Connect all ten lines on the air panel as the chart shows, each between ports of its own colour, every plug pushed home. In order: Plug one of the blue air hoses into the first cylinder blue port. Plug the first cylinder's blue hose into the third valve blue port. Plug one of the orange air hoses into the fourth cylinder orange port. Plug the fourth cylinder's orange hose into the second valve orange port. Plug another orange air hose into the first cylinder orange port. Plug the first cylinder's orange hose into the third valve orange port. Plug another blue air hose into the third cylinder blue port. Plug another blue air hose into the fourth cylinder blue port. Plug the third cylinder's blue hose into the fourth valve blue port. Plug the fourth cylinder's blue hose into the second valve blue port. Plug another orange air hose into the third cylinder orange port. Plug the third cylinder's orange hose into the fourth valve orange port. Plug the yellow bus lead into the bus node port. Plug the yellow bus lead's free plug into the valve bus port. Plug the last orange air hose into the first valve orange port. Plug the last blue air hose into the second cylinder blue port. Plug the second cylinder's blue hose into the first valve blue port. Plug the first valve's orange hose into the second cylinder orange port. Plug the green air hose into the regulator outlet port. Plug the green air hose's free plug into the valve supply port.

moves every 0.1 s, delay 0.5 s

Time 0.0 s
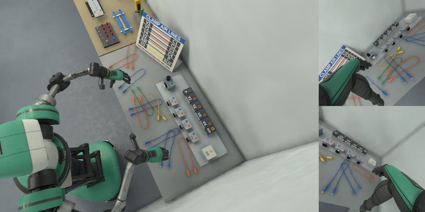C568 R498786293500600500596500527096t515488623i521606624m504606625r487607622l472604602e445769213 L441790404499600500404500472096t515512623i521394624m504394625r487393622l472396602e347787405

hold
B499503500
B498510500
R499499501 L499500501 B496520500
B495530500
B493538500
B492543500
B491547501
B491548501
B491546500
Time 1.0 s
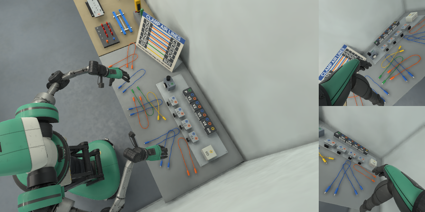C568 R496786297500600500596500527096t515488623i521606624m504606625r487607622l472604602e443769217 L439789408499600501404499472096t515512623i521394624m504394625r487393622l472396602e345787409

B491542500
B492537500
B494529500
B497520500
hold
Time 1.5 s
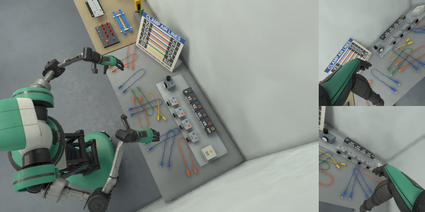C568 R485786320500600500596500527096t515488623i521606624m504606625r487607622l472604602e433769237 L428790431499600500404500472096t515512623i521394624m504394625r487393622l472396602e335787430

hold
hold
hold
hold
hold
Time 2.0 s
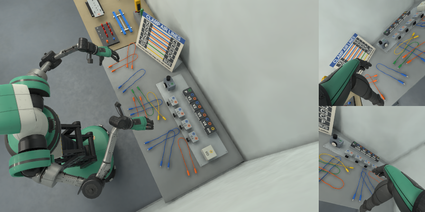C568 R477786335500600499596500527096t515488623i521606624m504606625r487607622l472604602e425769253 L420790445500600500404500472096t515512623i521394624m504394625r487393622l472396602e327787445

hold
hold
hold
hold
hold
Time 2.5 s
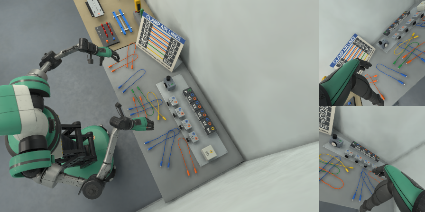C568 R478786334500600500596500527096t515488623i521606624m504606625r487607622l472604602e425769253 L421790444499600500404500472096t515512623i521394624m504394625r487393622l472396602e327787446

R500502501 L500502501
R500510500e502499496 L500509500e500507501
R501519500e504503493 L501519500e500516502
R501527499500500501500e505511493 L501526500500500501500e500522503
R501527500e505514494 L501526500e499523502
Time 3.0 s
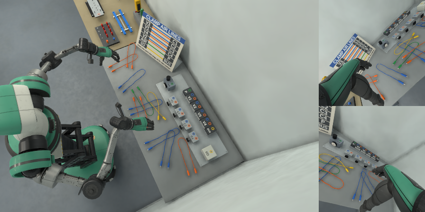C568 R478786334500600500596500527096t515488623i521606624m504606625r487607622l472604602e425769253 L421790444499600500404500472096t515512623i521394624m504394625r487393622l472396602e327787446

R500523500e505514495 L500524500e499522502
R499517500e506514497 L498518500e500520503
R499509499e506512498 L498509500500500499500e502516504
R499501499500500499500e503504498
L500498500
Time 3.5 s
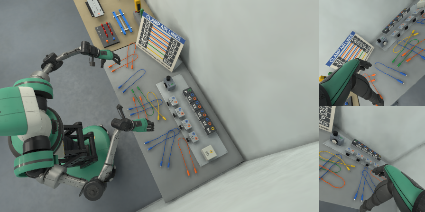C568 R478795334499600500596501527096t515488623i521606624m504606625r487607622l472604602e426771251 L421798445499600500404499472096t515512623i521394624m504394625r487393622l472396602e326793446

hold
hold
hold
L500501500
Li498500500m500513500r500505501
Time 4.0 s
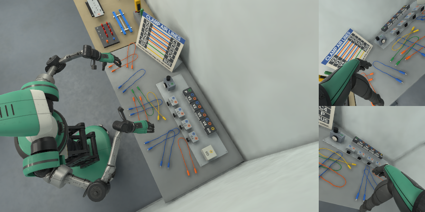C568 R478801334500600500596500527096t515488623i521606624m504606625r487607622l472604602e429777249 L421805445500600500404500472096t515512623i521394624m504394625r487393622l472396602e327802448

Li496500500m500539491r500528499l501515506
Li495500500m501556468r501560478l505546502
Lm502545454r502558452l507563477
Li498500500m502521461r505532448l506545454
Ll503516461
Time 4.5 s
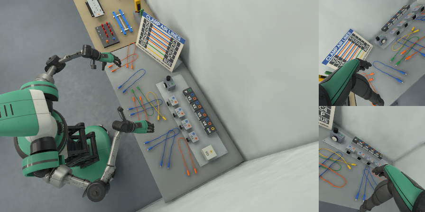C568 R478801334500600500596500527096t515488623i521606624m504606625r487607622l472604602e428776249 L421805445499600500404500472096t515512623i521394624m504394625r487393622l472396602e326801447

Ll501500482
Ll500499494
Ll501500496
Ri498500500m500487500r500495501 Ll501500498
Ri496500500m500461491r500472499l501485506 Ll500500498
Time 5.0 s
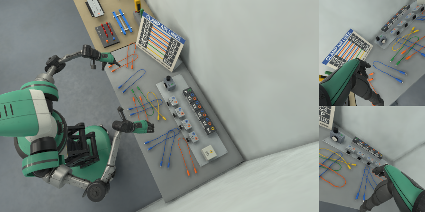C568 R478801334500600500596500527096t515488623i521606624m504606625r487607622l472604602e428777249 L421805445499600500404500472071t515512623i516395624m506456578r490461572l478463572e326802447

Ri495500500m501444468r501440477l505454502 Ll500500499
Rm502455454r502443452l507438477
Ri498500500m502479461r505469448l506455454
Rr502494470l504484459
Rr500499493l500499480
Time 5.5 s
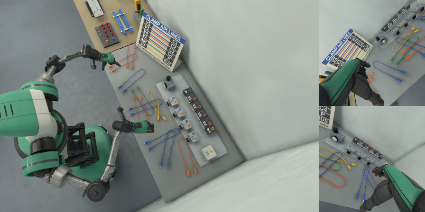C568 R478801334500600500596500527096t515488623i520606624m504597625r487603622l472604603e428777249 L421805445499600500404500472072t515512623i515394624m506456575r490460566l479461561e326802447

Rr500500498l501500497
R499499498501500500500t500504501i500496501r500500498l501500497 L500499498499500500500t500496501i500504501
R496497494503499500500t500510501i500490501 L498496496497501498500t500490502i500509502
R492493487506499500500t500512501i500489501 L496490491494502496500t500489501i500511501
R487489478510498501500t500511500i500487496r500500499 L494483484488503493500t500489500i500513496
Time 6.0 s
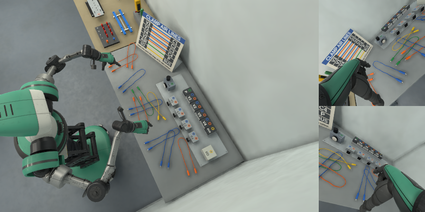C568 R478801334500600500596500527072t515488623i515605624m506544575r490540568l478539563e428777249 L421805445499600500404500472072t515512623i515394624m506456575r490460566l479461560e326802447

R481484468515497501500t500510494i500487488 L492477477483504491500t500490495i500511492
R476480458519496501500t500512487i501487483 L489472471479505489500t500490489i500512485
R473478452522495502500t501511483i501490487 L488468467477506487500t501488483i501511486
R471477450523494503500t501509488i501490494 L488467466475506487500t501491486i501510491
R470477451523494503500t501511494i501490499 L489469468476506488500t500489492i501510497
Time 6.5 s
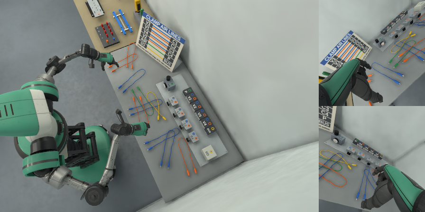C568 R476799331500600506596498528055t515499624i515594625m506544575r490540567l479539559e427777245 L420802442503600494404502474055t515502625i515406625m506456575r490460566l479461560e326803447

R470477452523494503500t500510498i500495500 L491473472478506490500t500489498i500505500
R473478454522495502500t500504499i500497500e419469472 L493479478482505492500t500495500i500505500
R478480460520496502500t500501500 L495486485488503495500i500502500
R484484469516497502500 L497492491493502497500
R490489479511498502500t500503500 Lt500499500
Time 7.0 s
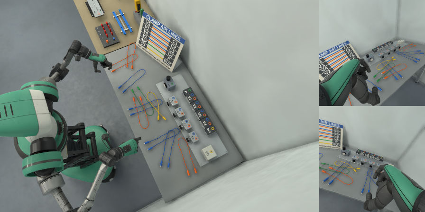C568 R462789309496592540594489534027t517517608i517573608m506544575r490540566l479539559e403776215 L415786424522587455403514480028t517484607i516426608m506456575r490460566l479461560e329814440

R495494487507499501500t500502499i500496499m500500499 Lt500498499i500503499m500500499r500500499
R498497494t500501500i500499500 Lt500499500i500501500
Rt500501500 Lt501498500
Li500499500
Ri500501500m500500501 Lm500500501
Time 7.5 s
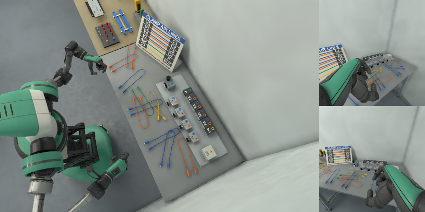C568 R450779291490573567591480535018t517523607i517568608m506544575r490540566l479539559e367763202 L413777415528571435404521482018t516477607i517432608m506456575r490460566l479461560e333821434

Lr500500501
R499499501501500502500
R498496504504501504500
R498492506508502506500
R497488509512503509500
R496484510515503513500
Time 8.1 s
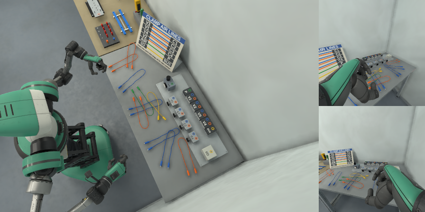C568 R449777289489570570591479535015t517526606i517568608m506544574r490540566l479539559e362764201 L413778415527571435404521482014t517474607i517432607m506456574r491460566l479461560e333822434

R495479511518504516500
R496475512521505519500e499497500
R497472512524505523500e500496500
R498469510527505527500e500498500
R500466508529505531500e501499500
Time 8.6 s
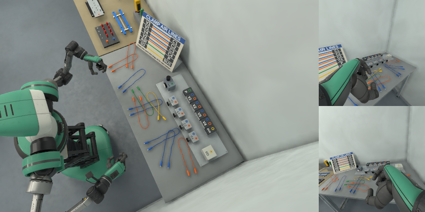C568 R448773292484559579594485530015t517526606i517568607m506544575r490540566l479539559e363764201 L413778415527571435404520482014t517474607i517432607m506456575r491460566l479461560e333822434

R503466505531505534500e500498500
R506465502533504537500 L500499500
R510466498535504540500
R513469495536503543500
R516474492537501546500e500497500
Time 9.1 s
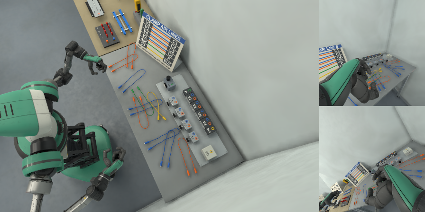C568 R446757298477513597597515521015t517526606i517568607m506544575r490540566l479539559e363763201 L413778415527571435404520482014t517474607i517432607m506456575r491460566l479461560e333822434

R519480489538500549500
R522487487538499551500
R522494487539497551500
R521502489540496552500e502498500
R519509491540496554500
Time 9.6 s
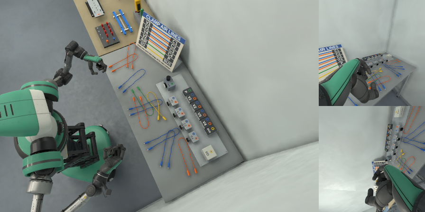C568 R451737297501444583570560539015t517526606i517568607m506544575r490540566l479539559e364763202 L413777415527571435404520482014t517474607i517432607m506456575r491460566l479461560e333822434

R516516494539495554500
R512521497539494553500
R508526499538495554500e500497501
R505530500538496555500e499495501
R503535499537498556500
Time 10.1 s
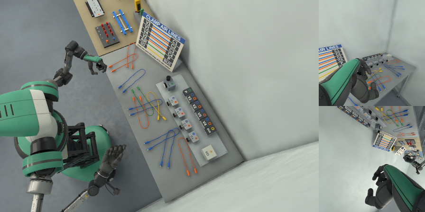C568 R465733290563431536508551585015t517526606i517568607m506544575r490540566l479539559e365762202 L413777415527571435404520482014t517474607i517432607m506456575r491460566l479461560e333822434

R500538497536501558500
R496541494534503559500
R491539494532505558500
R486534495529505555500e497503499
R482528497526506552500e498504499
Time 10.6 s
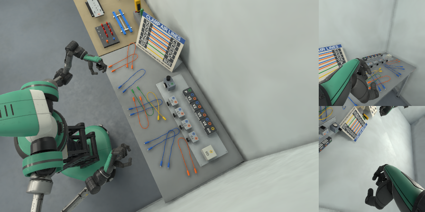C568 R472749288599502517484474595015t517526606i517568607m506544575r490540566l479539559e365760202 L413777415527571435404520482014t517474607i517432607m506456575r491460566l479461560e333822434

R480521499524506547500e497500500
R479515501521505543500e497498500
R480509502519504538500e498500500
R481505502516503532500e498501500
R484503502513503527500
